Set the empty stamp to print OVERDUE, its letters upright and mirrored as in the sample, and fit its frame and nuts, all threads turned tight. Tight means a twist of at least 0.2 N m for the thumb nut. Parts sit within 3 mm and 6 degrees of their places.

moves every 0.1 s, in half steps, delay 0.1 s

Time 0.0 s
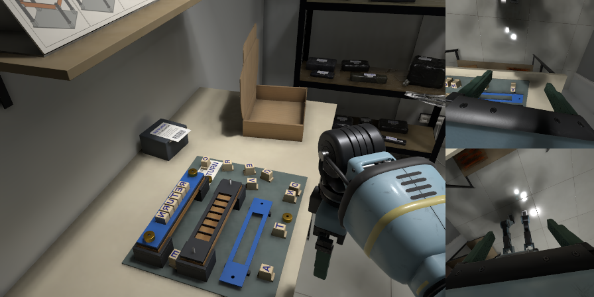C535 R631606417500600499549501587110e673567479 L541630353501600500450500413110e567587282

hold
B502499500
B506495500
B511490500
B517486500
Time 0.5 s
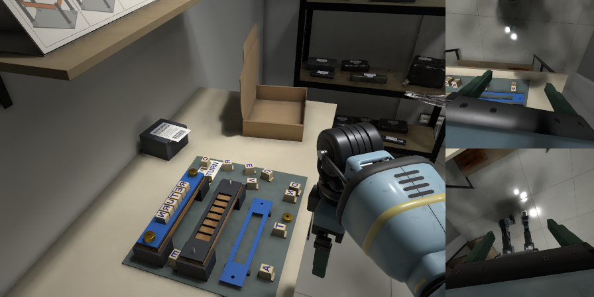C535 R631606418499600500549501587110e672567480 L540630355501600500450501413110e566587283

B523482500
B529477500
B533474500
B536471500
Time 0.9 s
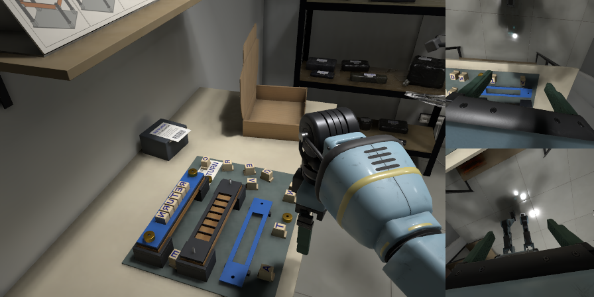C535 R625606431499600500549501587110e668567492 L535630368501600500450500413110e562587295

B540468500
B542466500
B544464500
B545464500
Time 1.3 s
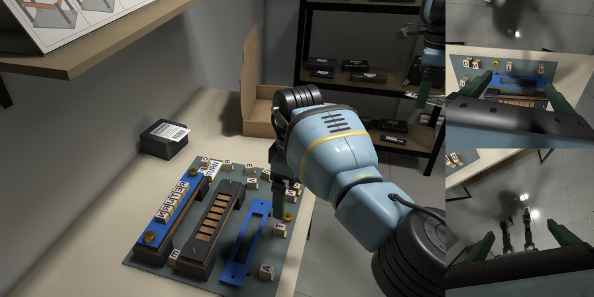C535 R616606456500600499549501587110e657567518 L525630393501600500450500413110e551587321

B545464500
B544464500
B543465500
B542467500
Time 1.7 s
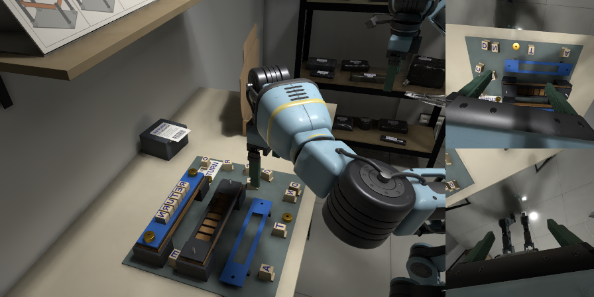C535 R606606480500600499549501587110e648567542 L516630417501600500450500413110e542587345

B539469500
B536471500
B532474500
B527478500
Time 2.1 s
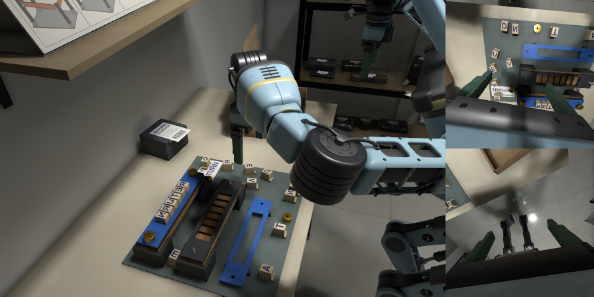C535 R599606500500600499549501587110e640567561 L508631436501600500450500413110e534587365

B523482500
B517487500
B512491500
B506495500
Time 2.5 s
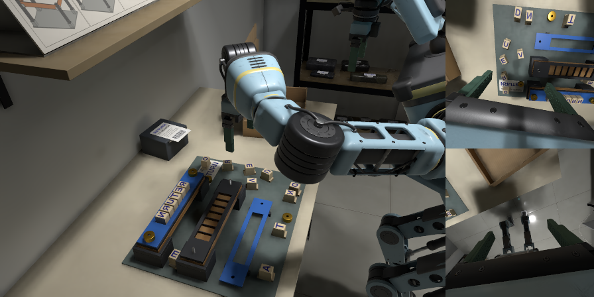C535 R595606509500600499549501587110e636567571 L504631446501600500450500413110e530587374

hold
hold
hold
hold
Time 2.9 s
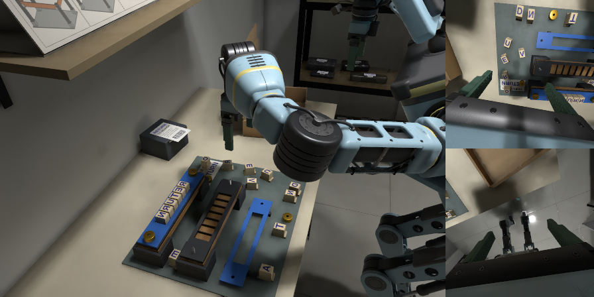C535 R595606509500600499549501587110e636567571 L504630446501600500450500413110e530587374

hold
hold
hold
L499506502500508500460
L493512506500520500460
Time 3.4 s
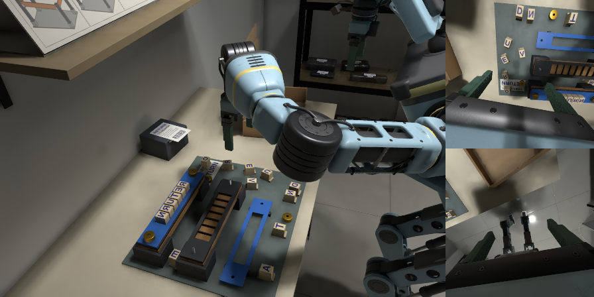C535 R595606509500600499549501587110e636567571 L504631446501600500450500414109e530587375

L485520512500544500460
L477528521500572500460
L472530526500592500467e491514529
L468528527500600500500e492508533
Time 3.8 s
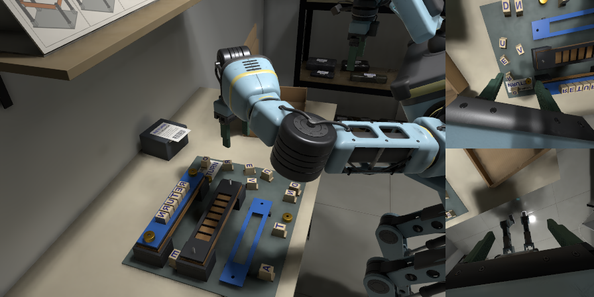C535 R595606509500600499549501587110e636567571 L500636450501600500419501442052e528590380

L468528527500604500500
L468530529501606502500
L468530529501604502500
L468528529500602500500e494512541
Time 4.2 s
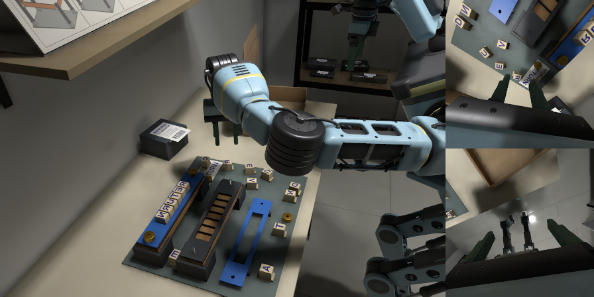C535 R595606509500600499549501587110e636567572 L493642456501600500401501517040e526594388

L470524527500600500500e498506538
L470520527501600502500e498512538
L470518527501602502500e498512540
L470518527500602500500e500508546
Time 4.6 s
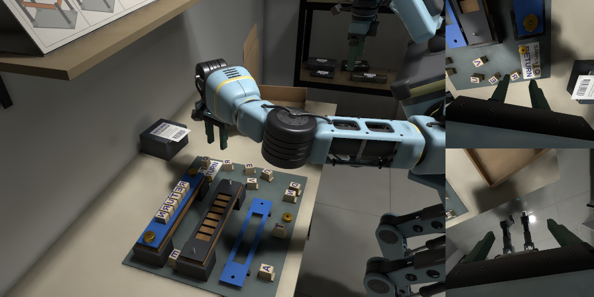C535 R595606509500600499549501587110e636567571 L487648462501600500441501581040e526596397

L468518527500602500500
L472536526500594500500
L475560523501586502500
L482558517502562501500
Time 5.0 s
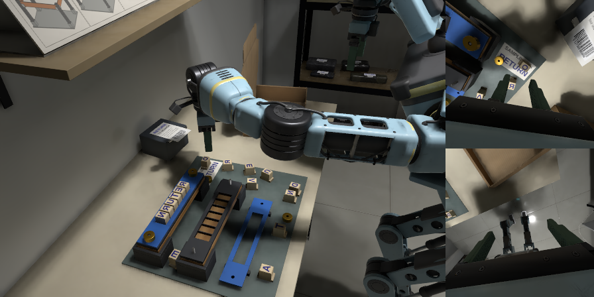C535 R595606509500600499549501587110e636567571 L480654468501600499510501599040e526601407

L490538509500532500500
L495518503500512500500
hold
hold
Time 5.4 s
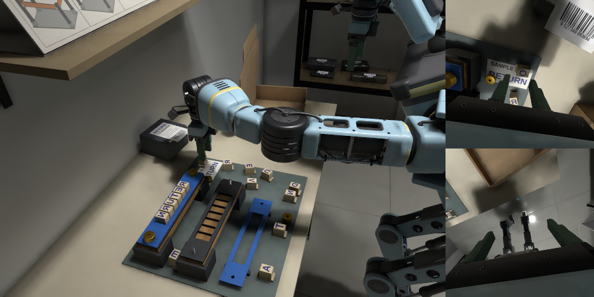C535 R595606509500600499549501587110e636567571 L478662469501600500533500595040e527604410

L495496503501496502500
L490492509501494502500
L480492518501488502500
L475496523500482500500
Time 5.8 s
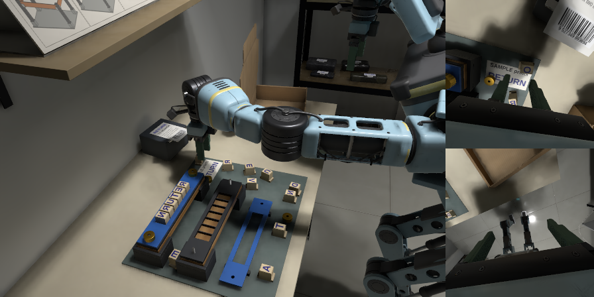C535 R595606509500600499549501587110e636567571 L476661471500600500529500596040e527604414

L482504519500486500500
L490508511
hold
hold
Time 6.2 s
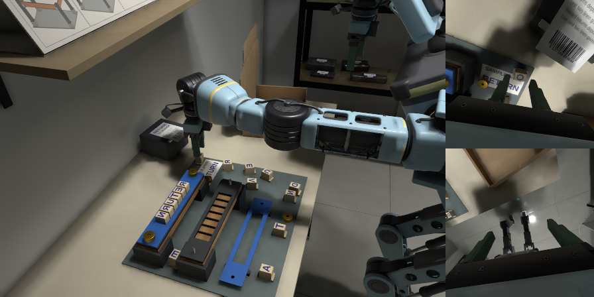C535 R595606509500600499549501587110e636567571 L473662474500600500521500598040e529605422

L498500501500498500500
hold
L500500500
L502502499
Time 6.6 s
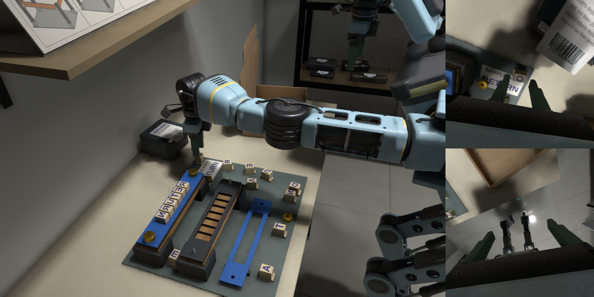C535 R595606509500600499549501587110e636567571 L473662474500600500521500598040e530605422

L500508500
L498518501
L498526501
L501530502
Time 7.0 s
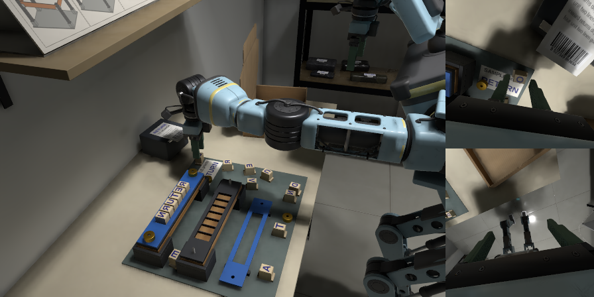C535 R595606509500600499549501587110e636567571 L473664474500600500521500598040e530607423

L500524500
L500512500
hold
L500502500500500500482
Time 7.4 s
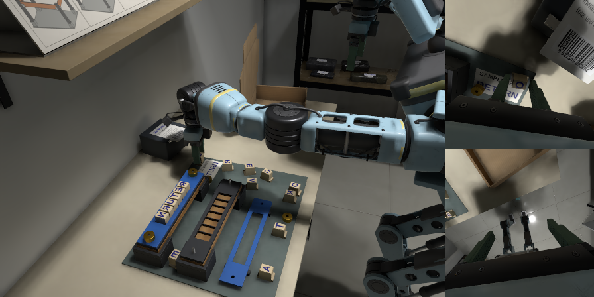C535 R595606509500600499549501587110e636567571 L473669474500600500521500598040e530608423

hold
hold
hold
L500496500
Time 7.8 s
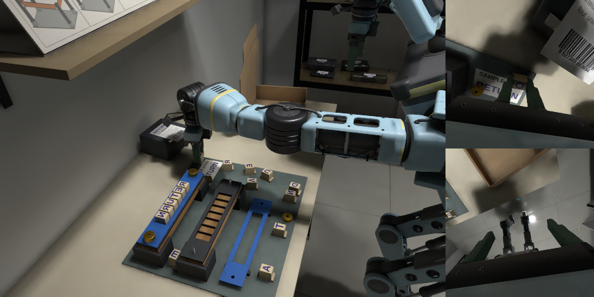C535 R595606509500600499549501587110e636567571 L473669474500600500521500598026e530608423

L500482500
L501462496500496500500e496474491
L507430480500484500500e488458456
L516408459500470500500e480446427
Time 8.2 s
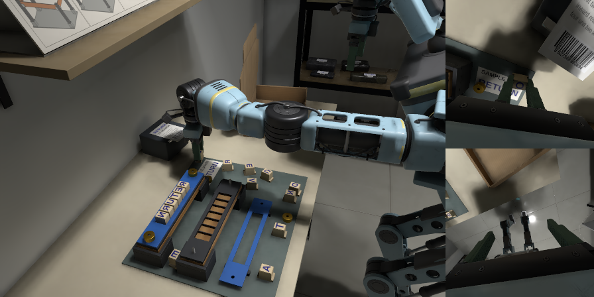C535 R595606509500600499549501587110e636567571 L473665474500600500519500598026e530606422

L523422432500454500500
L531446415500440500500
L537468397501426498500
L541484383501414498500
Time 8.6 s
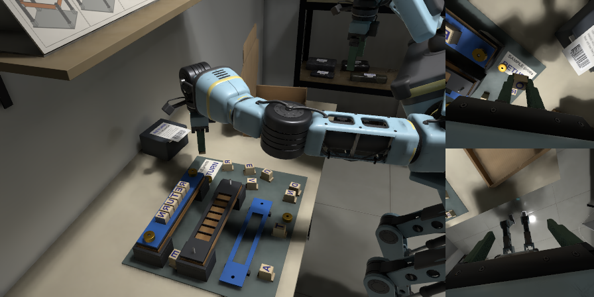C535 R595606509500600499549501587110e636567572 L479647458499600500479500598026e526596393

L545498374501408498500e519498360
L545502372499406498500
L542508385499414498500
L534520408501430498500
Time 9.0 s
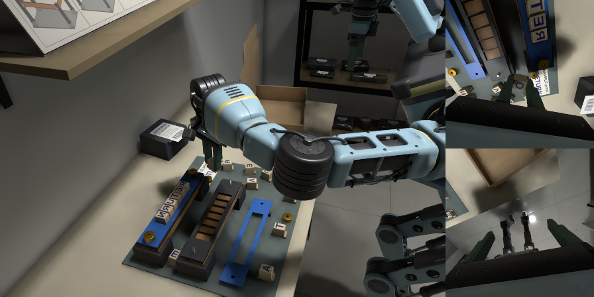C535 R595606509500600499549501587110e636567572 L487646434499600500427499568026e530596370

L522528436499452498500
L512530466499476498500
L503522489500492500500
L501512498
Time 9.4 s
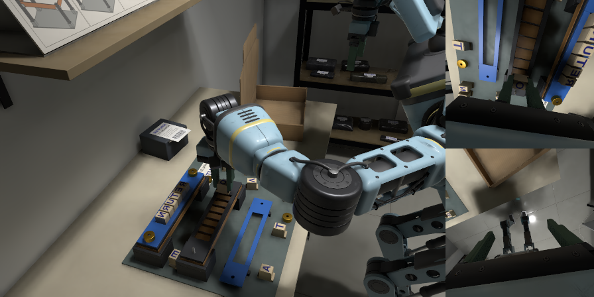C535 R595606509500600499549501587110e636567572 L493652419500600500407500536026e536600355

hold
hold
hold
L498500499
L497502497499498498500
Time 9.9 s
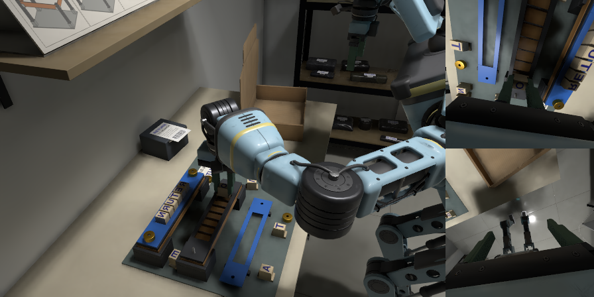C535 R595606509500600499549501587110e636567572 L493653419500600500407500536026e536600355

L499508496
L500514500500500500500
L500514500
L500512500
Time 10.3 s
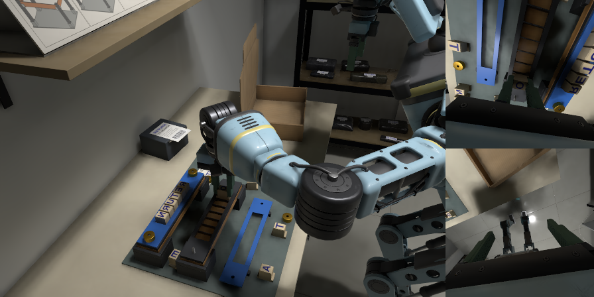C535 R595606509500600499549501587110e636567572 L492655419500600500406500535026e536601355

L500508500
hold
hold
L500502500500500500510
hold
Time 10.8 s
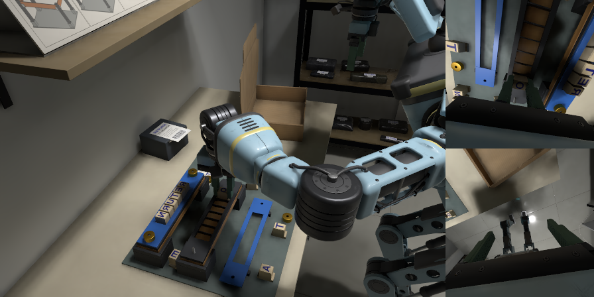C535 R595606509500600499549501587110e636567572 L492656418500600500406500535026e536601355

hold
hold
L500490500
L500472500
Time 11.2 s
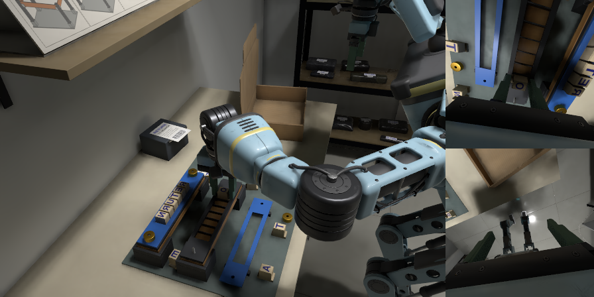C535 R595606509500600499549501587110e636567572 L492656418500600500406500535036e536601355

L500462500e500482500
L502466501
L509476510500496500504
L521490525500492500500
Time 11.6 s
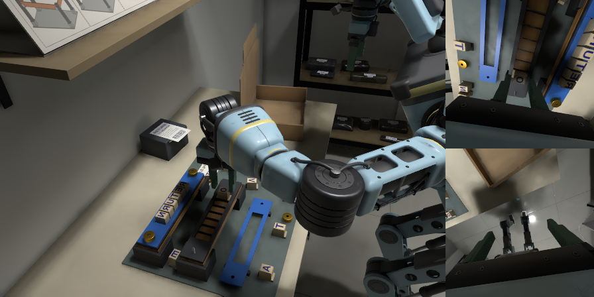C535 R595606509500600499549501587110e636567572 L493649419500600500406500535036e536598356

L536498542500486500500
L549502559500482500500
L558506570500478500500e483492531
L560514571500478500500
